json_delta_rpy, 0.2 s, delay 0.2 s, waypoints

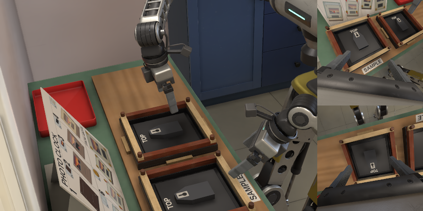R 455 -99 154, -17 1 -99, 9 100 0, 110. L 388 213 142, 45 -46 -77, -71 -71 0, 110. Base. Camera 872 1083 955, -26 -79 -55, -93 36 -8

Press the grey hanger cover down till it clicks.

{"done": true}
